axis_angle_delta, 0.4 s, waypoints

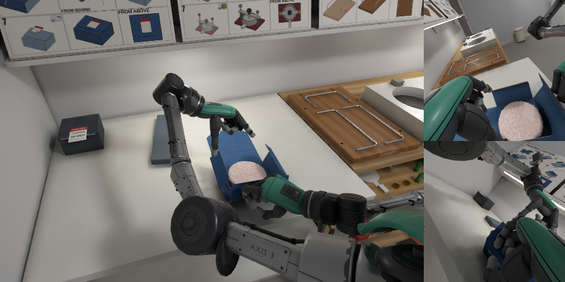R 378 309 869, 38 43 -82, 54 62 57, 7, tips 18 31 106, 18 63 108, 6 44 74, -10 40 66, -21 39 60. L 528 326 948, -26 -29 -92, -28 93 -22, 71, tips 15 12 123, 15 -104 124, 6 -44 74, -10 -40 66, -21 -39 60. Base. Camera -9 464 1406, 76 -11 -63, -14 -99 0

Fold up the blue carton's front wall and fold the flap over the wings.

right position: 0.0 0.0 0.0; gripper: 0.7; thumb: 0.0 0.0 0.0; index: 0.0 0.0 0.0; middle: 0.0 0.0 0.0; ring: 0.0 0.0 0.0; little: 0.0 0.0 -0.1
left position: 0.0 0.1 -2.8; rotation: -0.07 0.35 -0.93 0.5; thumb: 0.0 0.0 0.1; index: 0.1 -0.1 0.0; middle: 0.1 0.0 0.0; ring: 0.0 0.0 0.0; little: 0.0 0.0 0.0
base: 0.0 0.0 0.0
